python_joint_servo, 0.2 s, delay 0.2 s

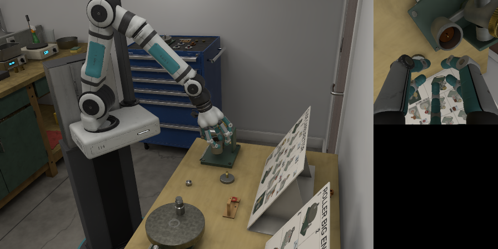R joints -46 9 129 0 21 4, 399 353 135, 25 26 -93, 70 61 36, 44, tips 0 -30 147, 28 -9 146, 17 24 146, -18 24 147, -28 -9 146. Torso joints 675. Base. Camera 1330 -375 831, -75 47 -46, 56 83 -7
arm.servo_j([-0.803, 0.165, 2.243, 0.007, 0.358, 0.073])
arm.gripper.move(0.044)
arm.move_thumb(0.000, -0.030, 0.147)
arm.move_index(0.028, -0.009, 0.146)
arm.move_middle(0.017, 0.024, 0.146)
arm.move_ring(-0.018, 0.024, 0.147)
arm.move_little(-0.028, -0.009, 0.146)
torso.move(0.675)
base.move(0.000, 0.000, 0.000)

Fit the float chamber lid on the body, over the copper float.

arm.servo_j([-0.767, 0.226, 2.203, 0.005, 0.368, -0.577])
arm.move_thumb(0.000, -0.030, 0.146)
